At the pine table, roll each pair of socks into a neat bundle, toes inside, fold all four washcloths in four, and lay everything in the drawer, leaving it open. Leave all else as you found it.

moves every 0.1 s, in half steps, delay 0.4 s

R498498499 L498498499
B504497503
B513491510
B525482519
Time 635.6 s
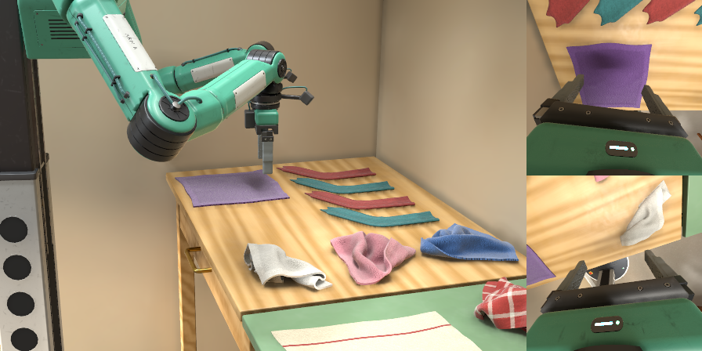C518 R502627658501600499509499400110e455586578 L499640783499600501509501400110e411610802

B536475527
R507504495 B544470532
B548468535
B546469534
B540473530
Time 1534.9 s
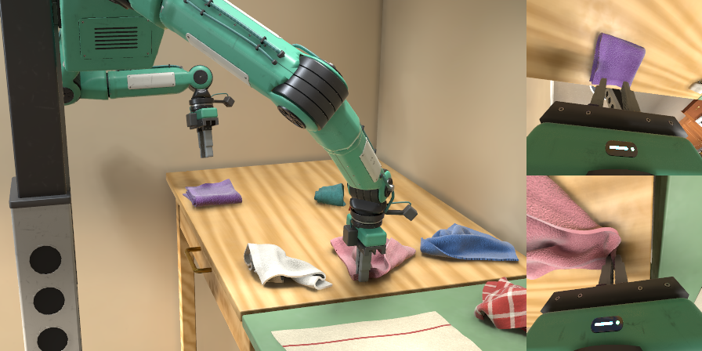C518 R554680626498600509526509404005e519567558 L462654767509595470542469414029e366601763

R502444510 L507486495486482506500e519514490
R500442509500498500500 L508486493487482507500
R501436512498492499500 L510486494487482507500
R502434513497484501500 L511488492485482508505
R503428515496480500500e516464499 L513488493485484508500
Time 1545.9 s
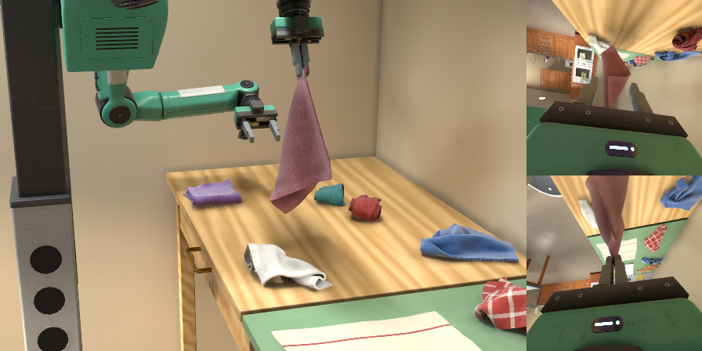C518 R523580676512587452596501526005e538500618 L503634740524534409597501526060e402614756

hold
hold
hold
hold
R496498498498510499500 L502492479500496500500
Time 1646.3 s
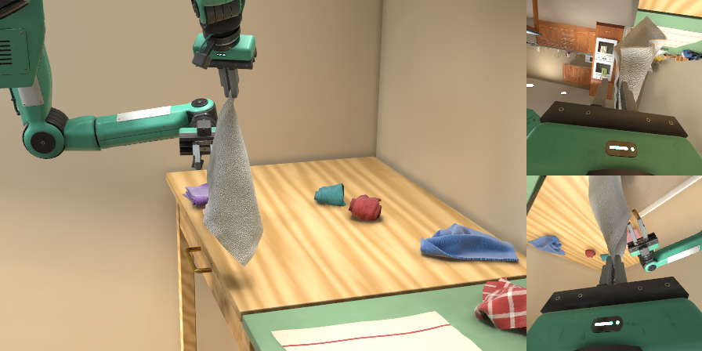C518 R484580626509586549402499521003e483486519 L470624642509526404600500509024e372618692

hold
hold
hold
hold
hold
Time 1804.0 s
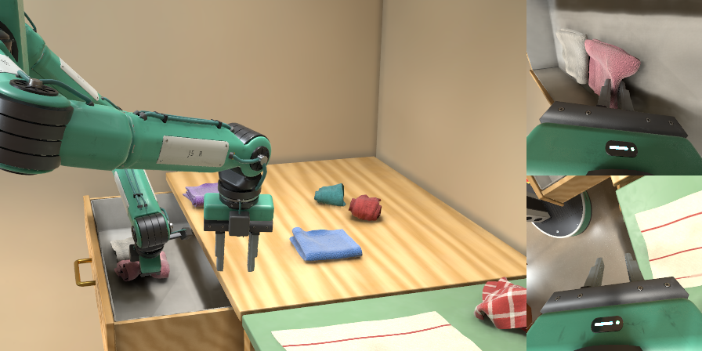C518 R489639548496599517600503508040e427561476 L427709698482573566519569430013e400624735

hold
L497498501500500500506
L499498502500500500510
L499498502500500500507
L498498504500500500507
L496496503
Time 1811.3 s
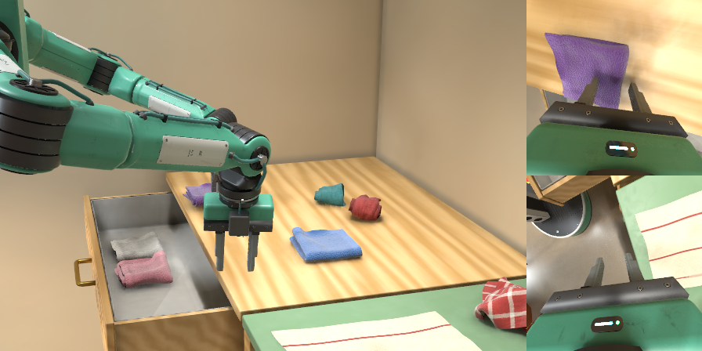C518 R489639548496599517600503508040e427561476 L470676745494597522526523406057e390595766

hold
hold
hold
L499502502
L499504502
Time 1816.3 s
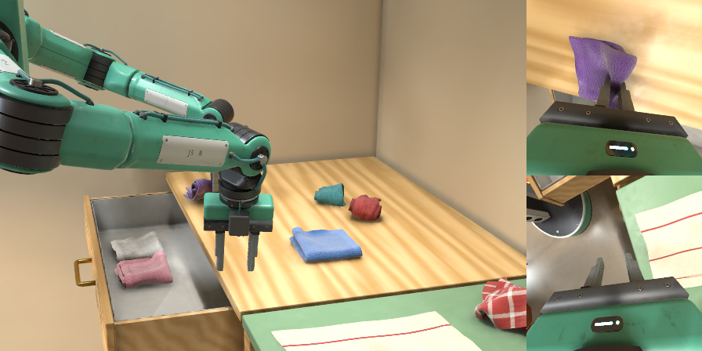C518 R489639548496599517600503508040e427561476 L468670752495598519526520405015e386592770

L497480501
hold
hold
hold
L497498501
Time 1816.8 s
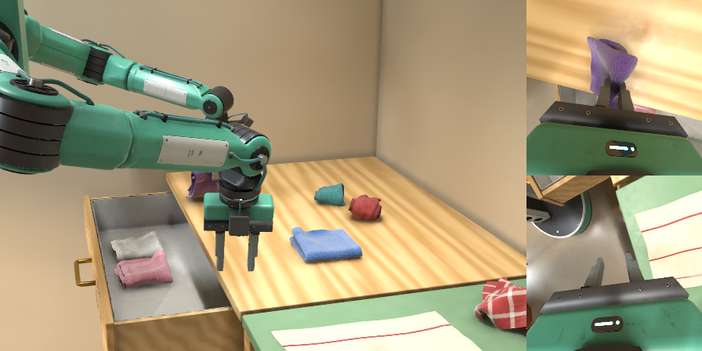C518 R489639548496599517600503508040e427561476 L468663753495598517526518405015e384589772

L497490501
L496454500498500499500
L495418502e494464515
L493408501
L489424499
L484454496500500500500
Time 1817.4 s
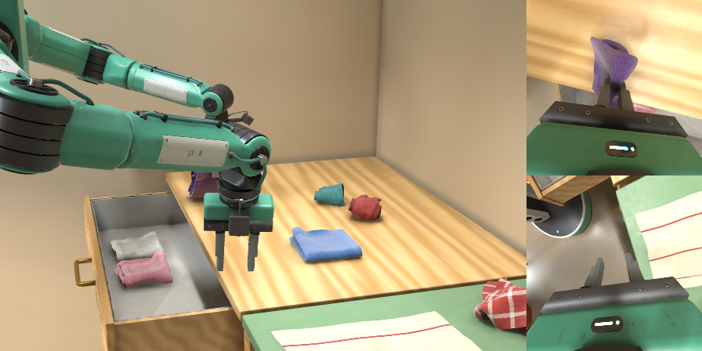C518 R489639548496599517600503508040e427561476 L468659753495598517526518405015e384588772

L478480491
L463494480
L445498471
L429498460
L420498451
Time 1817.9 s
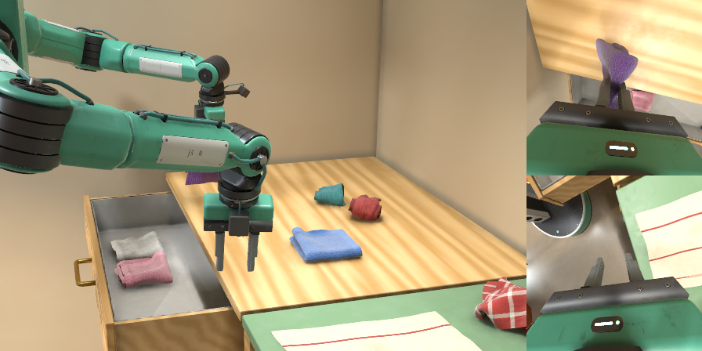C518 R489639548496599517600503508040e427561476 L466643752495598517526517405015e381581775

L416498444502500501500
L417500443e473494508
L428498444
L439500445
L450508444504500502500
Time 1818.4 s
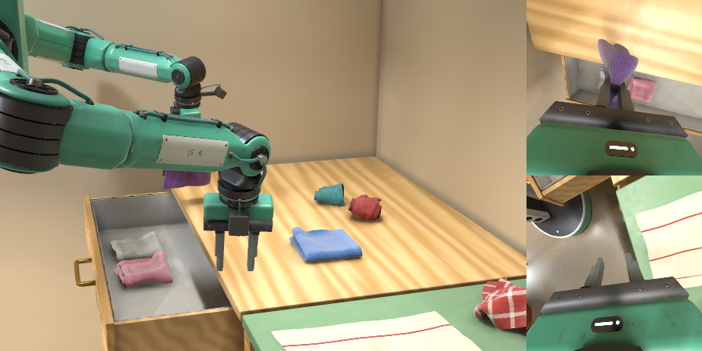C518 R489639548496599517600503508040e427561476 L447643740496598518526518405015e370581779

L459516440507500504500
L467530435510500503500
L470542432510500503500
L476546431510500503500
L479548432510500503500
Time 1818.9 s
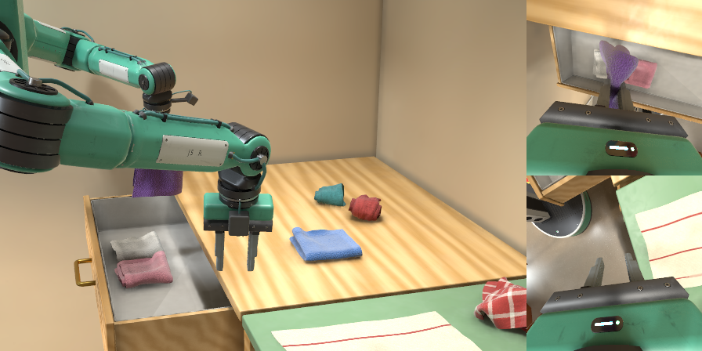C518 R489639548496599517600503508040e427561476 L432645724495598521526521406015e369583778

L488544442510500503500
L495540450508500502500e548538460
L501536455508500502500
L503532461508500502500e547522464
L504530463506500501500e552508466
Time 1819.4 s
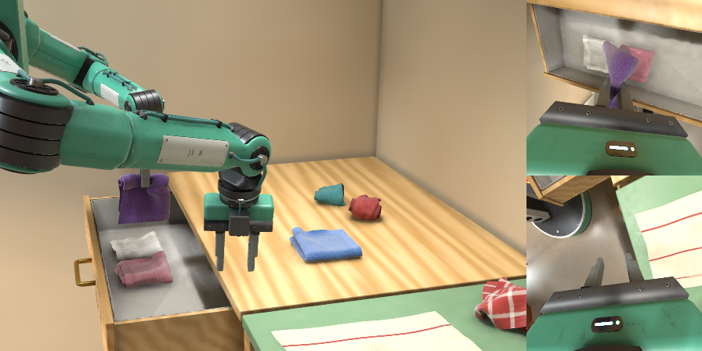C518 R489639548496599517600503508040e427561476 L427657707492595530525531408015e382597769

L504528466506502501500e554500467
L503528468508502502500e552500466
L503526470508500502500e544506464
L502526474505500503500e540504467
L502522479505500503500e540496471
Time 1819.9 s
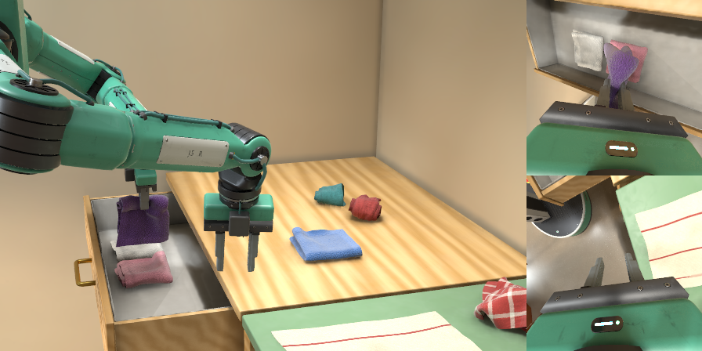C518 R489639548496599517600503508040e427561476 L428666696490593536524538411015e395602759

L501512489504500500500e528492481
hold
hold
hold
hold
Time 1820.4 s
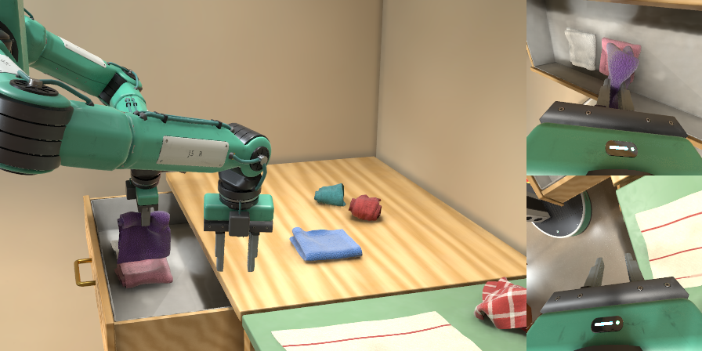C518 R489639548496599517600503508040e427561476 L430673689489590542524543413015e406602751

hold
hold
hold
hold
hold
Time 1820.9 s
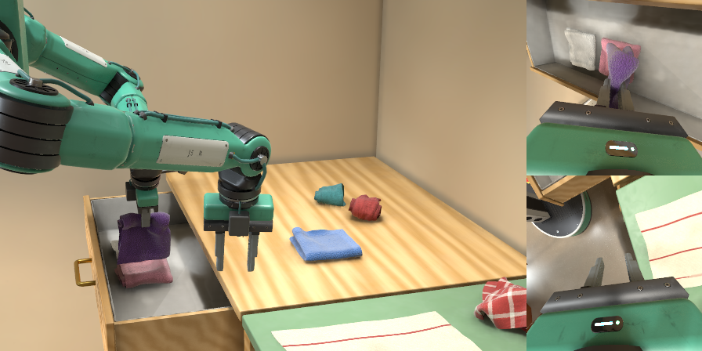C518 R489639548496599517600503508040e427561476 L429673689489590542524543413015e406602752

hold
hold
hold
hold
hold
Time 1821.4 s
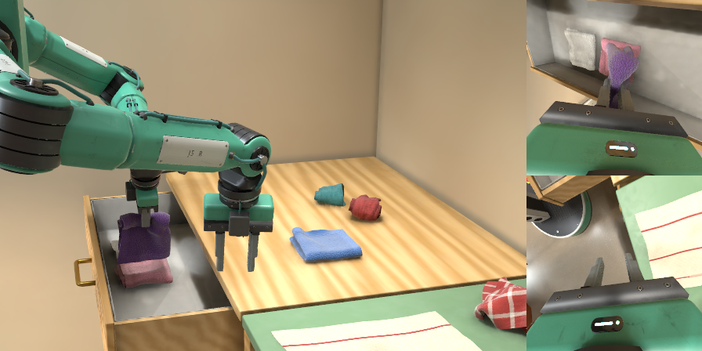C518 R489639548496599517600503508040e427561476 L429673689489590542524543413015e406602752

hold
L499518497504500502500
L501536494506500501500
L500544491506500501500
L501540489506500501500
L501538489506500501500
L502534488506500501500
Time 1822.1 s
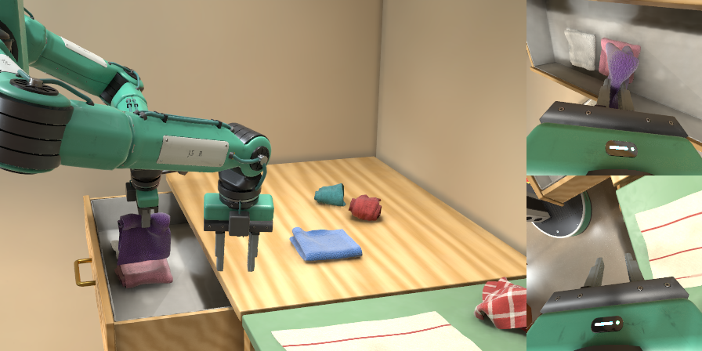C518 R489639548496599517600503508040e427561476 L430675689488589543523545414015e407604749

L500534487506500501500
L501532485506502501500
L502530483
L504526480504500500500
L504522480506500501500e517512464
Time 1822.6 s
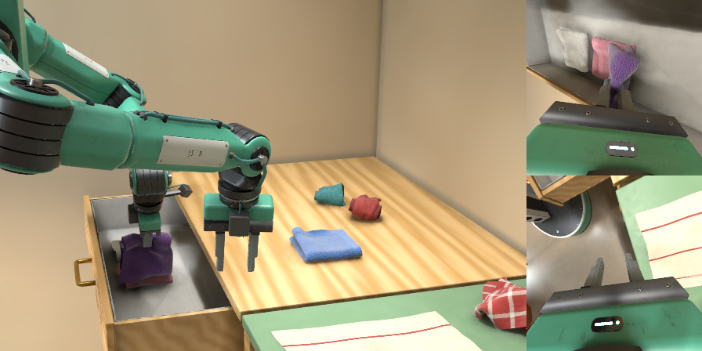C518 R489639548496599517600503508040e427561476 L431686686487586548523550417015e409610741

L505518478506500501500
L504514475504500502500
L504514475504500502500
L505512473504500500500
L504510471504500500500
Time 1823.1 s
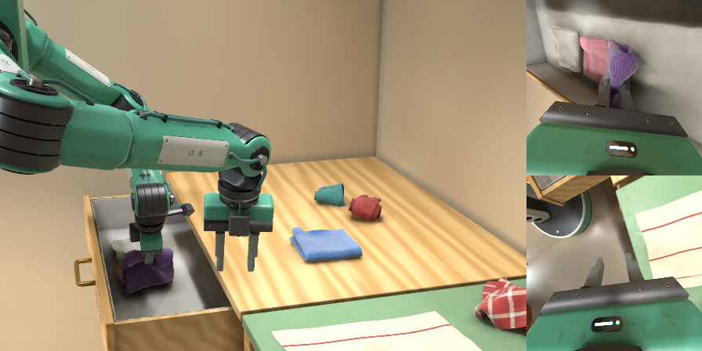C518 R489639548496599517600503508040e427561476 L432694680486584553522555419015e412615732

L506510472504500500500
L505510473504500502500
L505510473504500502500
L506510472
L506510472503502499500
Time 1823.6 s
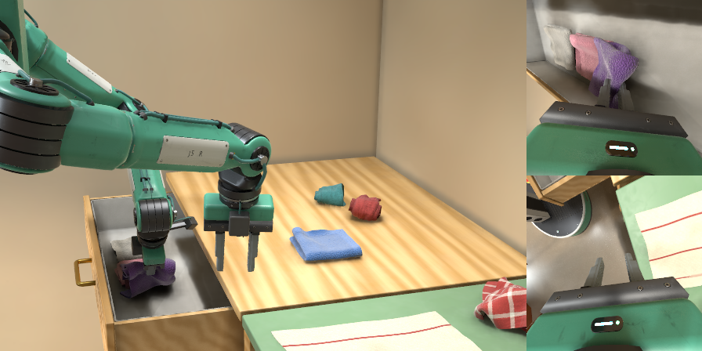C518 R489639548496599517600503508040e427561476 L434697673485581556522558422015e415618722

L505510473504502500500
L502506483502500501504e510500473
L500500496500500500500
hold
hold
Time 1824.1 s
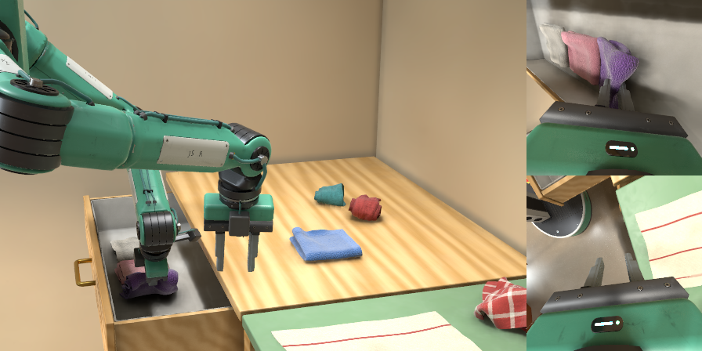C518 R489639548496599517600503508040e427561476 L436700666484580558521561423015e417621715

hold
hold
hold
L499508493502500501500
L500516487504500502500
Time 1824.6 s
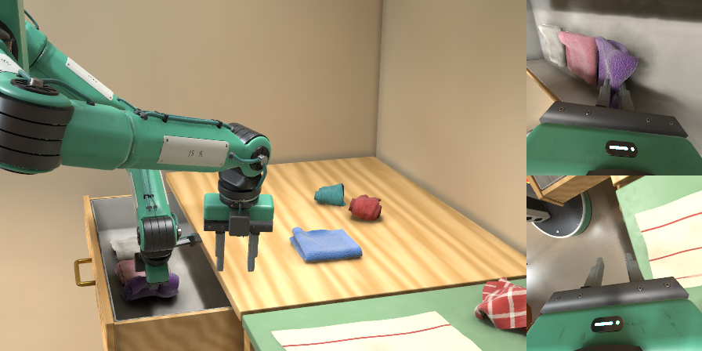C518 R489639548496599517600503508040e427560476 L437701664484579559521561424014e418621712

L501520485504500500500
L502518488503500499500
L500516491503500499500
L501514494502500501500
L501514494502500501500
L501512494
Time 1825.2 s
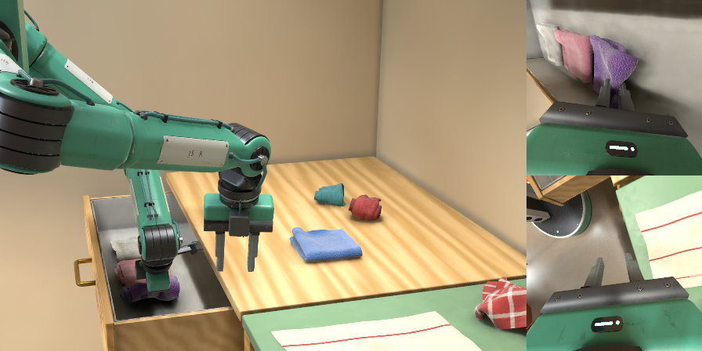C518 R489639548496599517600503508040e427560476 L437705660483577561520563425014e418623706

L499510493
L500510496
hold
hold
L497498501
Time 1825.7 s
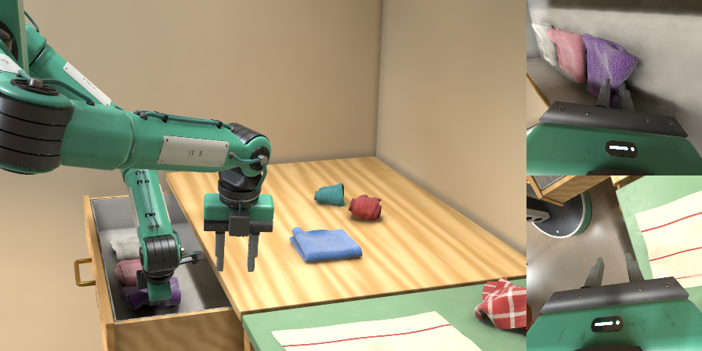C518 R489639548496599517600503508040e427560476 L438709658483576562520565426014e417625701

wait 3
L497498501500500500510
L496498503500500500506
L498496504500500500506
hold
hold
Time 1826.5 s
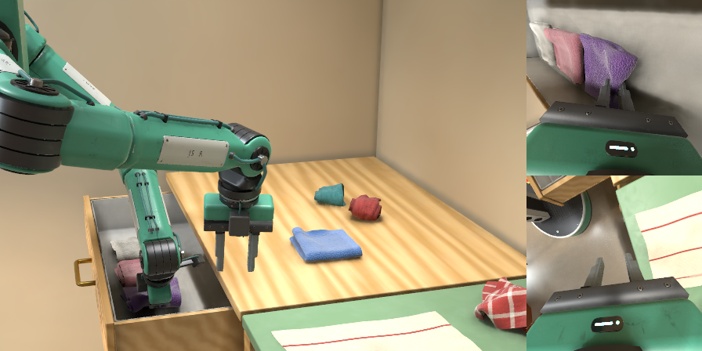C518 R489639548496599517600503508040e427560476 L438710658483576562520564426014e417625701

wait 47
L497498501500500500510
L497496501
L498496499
L500496496498500499500
L501496489
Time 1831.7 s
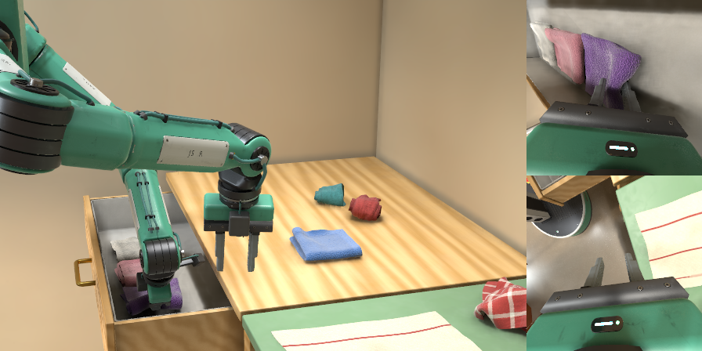C518 R489639548496599517600503508040e427560476 L438710658483576562520565426030e417625701

L503496481498500499500
L504496475
L505496473498500499500
L505494473
L506488476494500499500
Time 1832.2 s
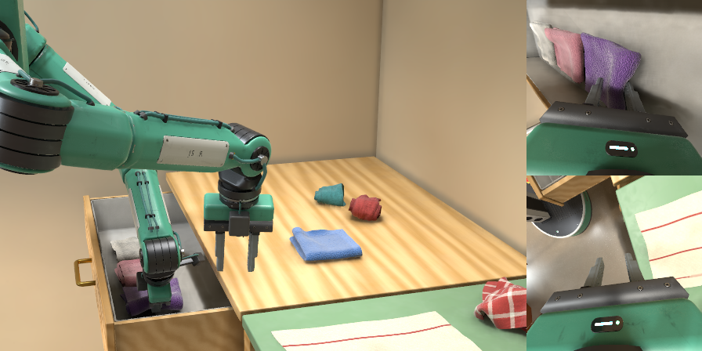C518 R489639548496599517600503508040e427560476 L438709657483577562520564426040e417625700

L505482478490500497500e512490499
L505476482488500496500
L504470484488500496500
L501466489488500496500
L499466497486500497503
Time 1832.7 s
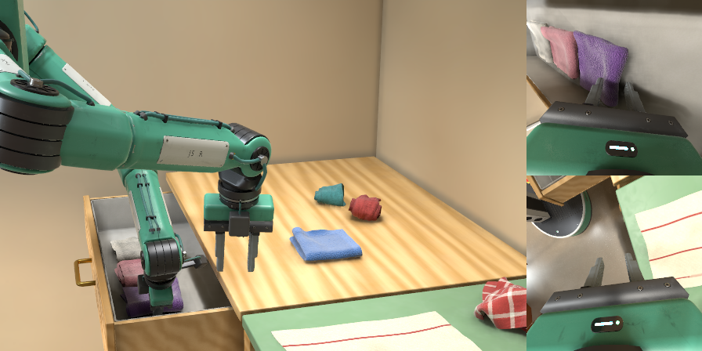C518 R489639548496599517600503508040e427561476 L440707649484579559521561424040e419624696

L500466504484500496500
L500464509482500495500
L500462513480500494500
L501460519480500494504
L501458523481500497500e497478562
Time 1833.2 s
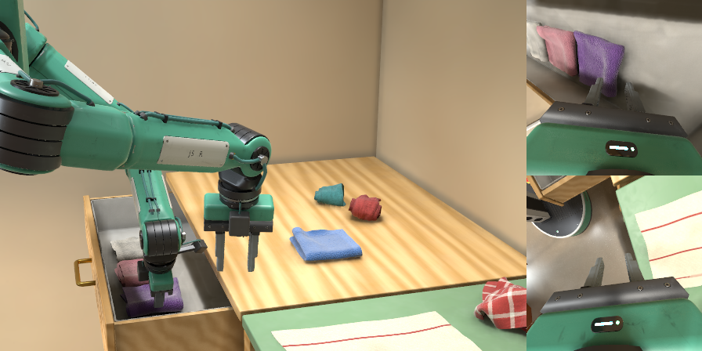C518 R489639548496599517600503508040e427561476 L441700646486585550523552418043e420622701

L501456528481500497503e494476562
L502454535482498495500e487476568
L500456538482498495500
L499472524
L498490508
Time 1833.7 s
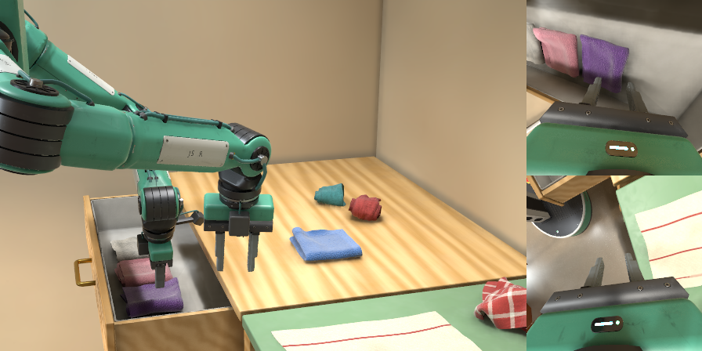C518 R489639548496599517600503508040e427561476 L442690650491593535524536410047e419618717

L498498499500502500500
hold
L496500503500500500500
hold
hold
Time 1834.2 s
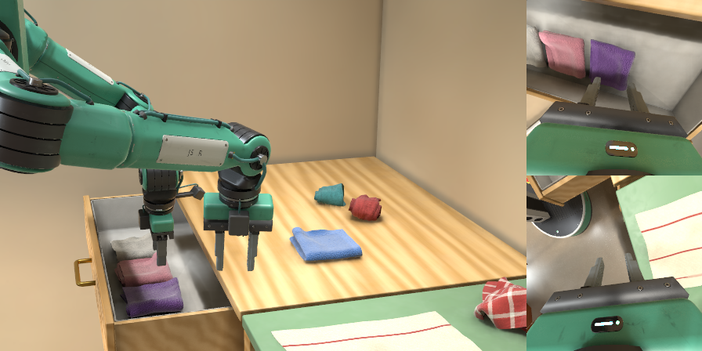C518 R489639548496599517600503508040e427561476 L442681656493597524526524407050e415613730

hold
L497500501
hold
hold
hold
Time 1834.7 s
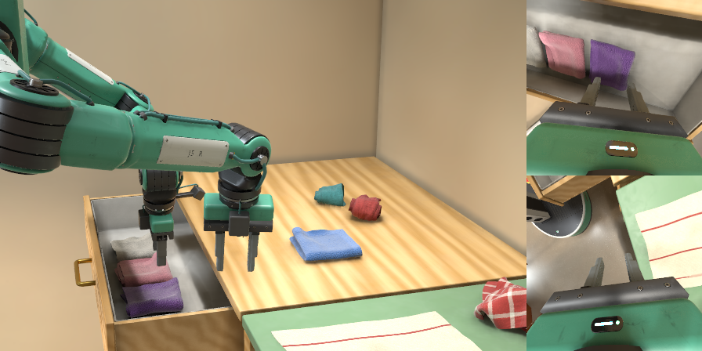C518 R489639548496599517600503508040e427561476 L442682657494597524526524406050e415613730

L507472504498500499503
L516446504498500499504
L525440504
L529446504
L535452503498500499500
L539460503498500499504e522472498
L544474503e522476493
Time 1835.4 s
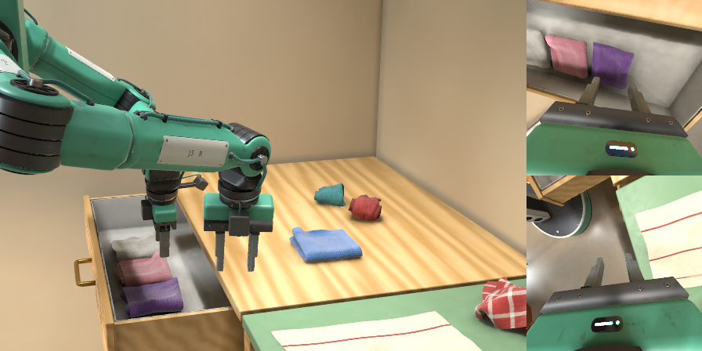C518 R489639548496599517600503508040e427561476 L445673657494597523526524406054e417610731

L548484503e520482488
L555490502e520486483
L564492502e522484480
L571494504e525482475
L578496503
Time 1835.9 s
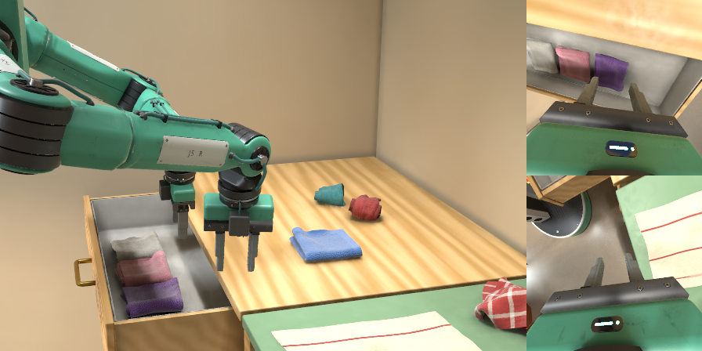C518 R489639548496599517600503508040e427561476 L457665658494597522526523406058e422604730

L586496500
L592496501
L599496501
L597496501
L561496501
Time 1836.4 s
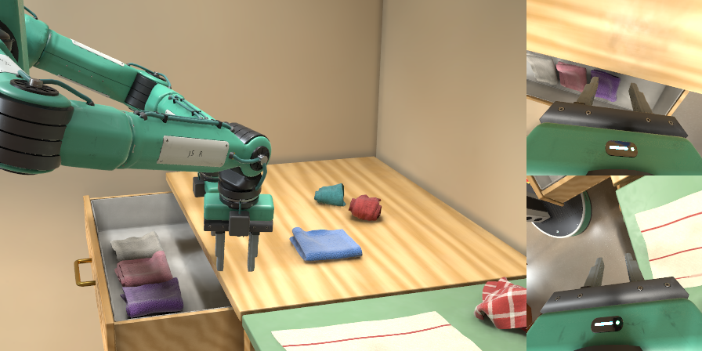C518 R489639548496599517600503508040e427561476 L475663658494597522526523406058e427600725

L520498501
Le503494499
hold
hold
hold
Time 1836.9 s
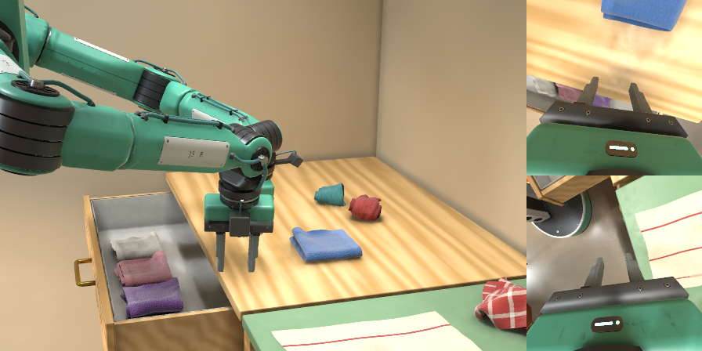C518 R489639548496599517600503508040e427561476 L497663658493597522526523406058e435596712

hold
L498498499
L498496499
hold
hold
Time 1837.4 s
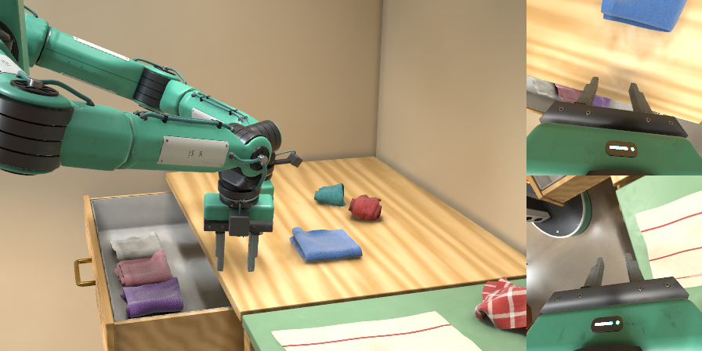C518 R489639548496599517600503508040e427561476 L496663658494597522526523406058e435595713

hold
B503498500
B513494500
B525488500
B537482500
B544478501
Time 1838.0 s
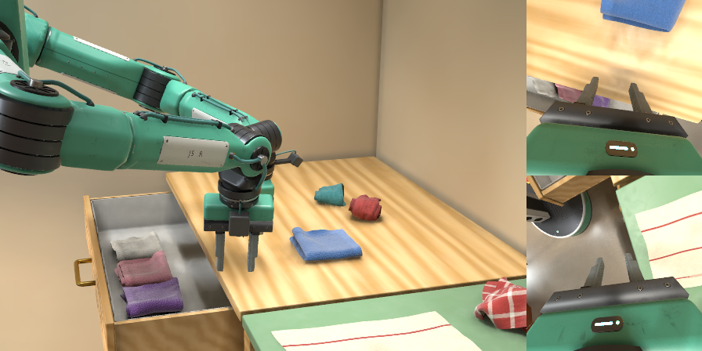C518 R489639548496599517600503508040e427561476 L496663658494597522526523406058e435595712

B547477501
B544479501
B536483500
B525488500
B512494500
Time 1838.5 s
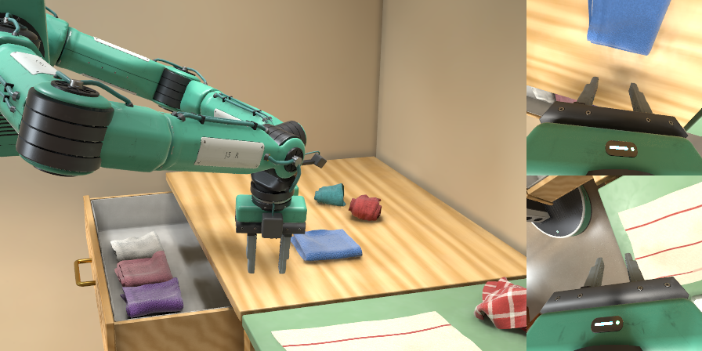C518 R509639544495599517600503508040e449561472 L516663655494597522526523406058e457595708

hold
hold
hold
hold
hold
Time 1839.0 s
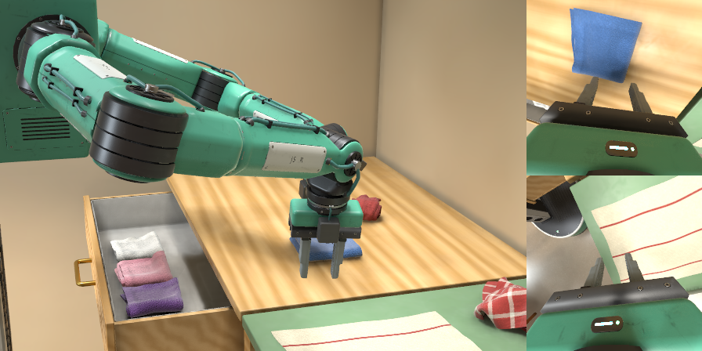C518 R524639541495598517600503508040e461561469 L531663652494597522526523406058e469595707

L500500500
hold
hold
hold
L514506503
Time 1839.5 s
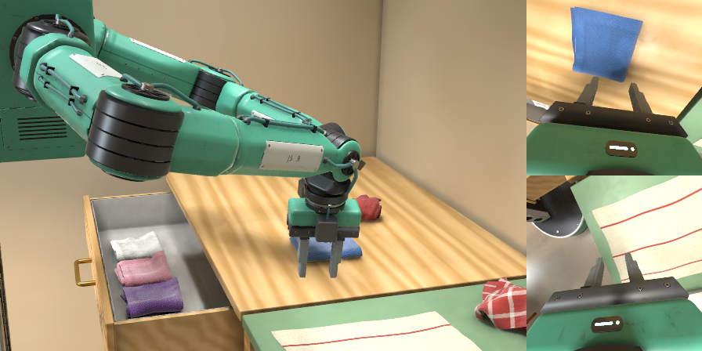C518 R524639541495599517600503508040e461561469 L531663652494597522526523406058e469595706

L529512504
L531514505
L527514505
L520516504
L514516503
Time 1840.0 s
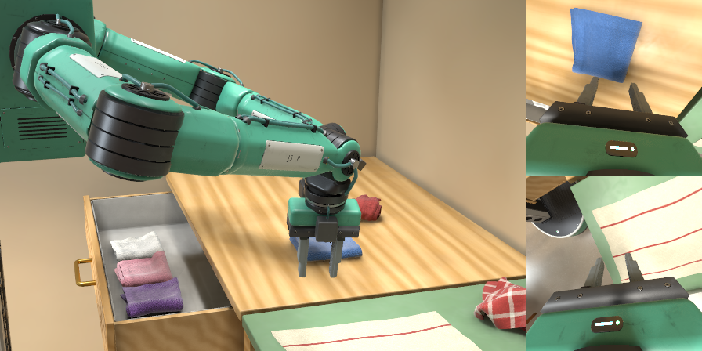C518 R523639542496599517600503508040e461561469 L533664652494597522526523406058e470595703

L508518502
L505520503
L504520502
L504518502
L502520501
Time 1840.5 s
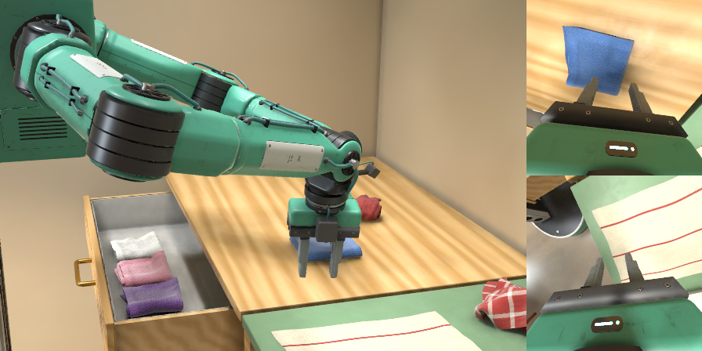C518 R523639541496599517600503508040e461561469 L539668653494597522526523406058e471596698

L501520503
L499512502
L497502501
hold
hold
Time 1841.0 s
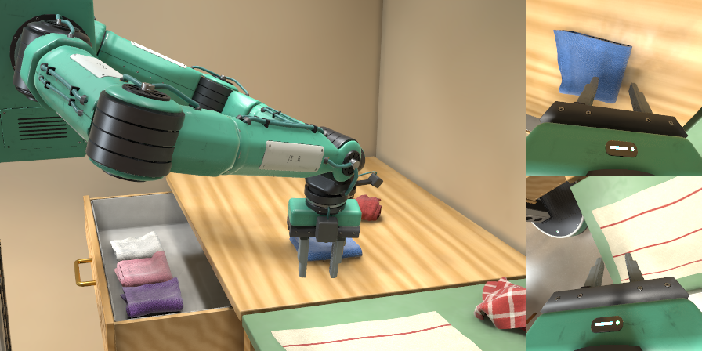C518 R523639541496599517600503508040e461561469 L541675653494597522526523406058e470598694

hold
hold
hold
L496496503
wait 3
L498502504498502499500
L499508506
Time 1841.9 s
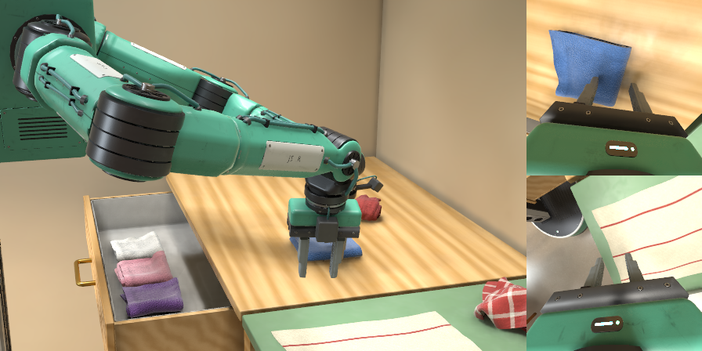C518 R523639541496599517600503508040e461561469 L541676653494597522526523406058e470599694

L500510509
L498508508
L498504504
hold
hold
hold
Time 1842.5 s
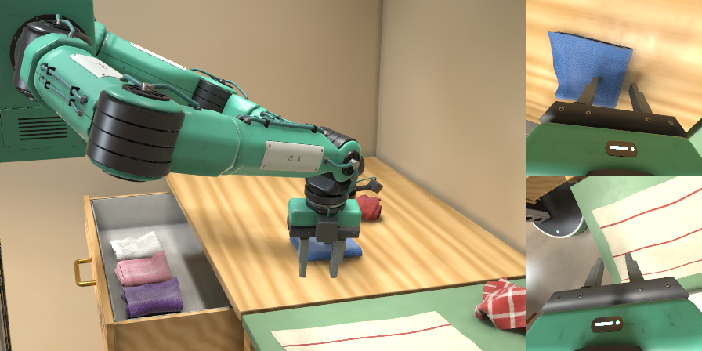C518 R523639542496599517600503508040e461561469 L541677655494598521525522406058e470599695

L496498503
L496502503
L498504504
L498504504
L496502503
L496502503
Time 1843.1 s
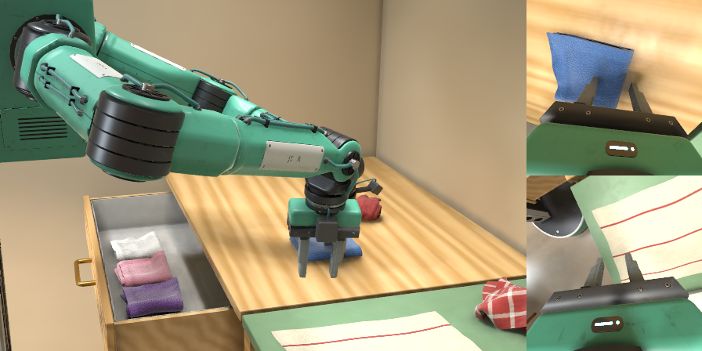C518 R523639541496599517600503508040e461561469 L541678655494598521525522406058e470600695

hold
hold
L497502501
hold
L496502503500500500495
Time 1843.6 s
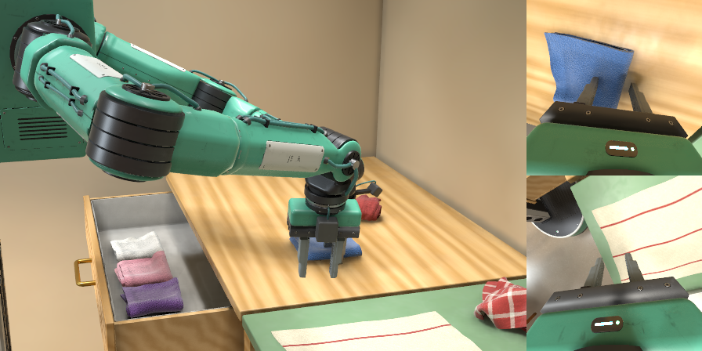C518 R523639541496599517600503508040e461561469 L541679655494598521525522406058e470600694

L497502505
L496502507500500500494
L495502509500500500495
L495502509
L495500509500500500494
L494500511
L495502509500500500494
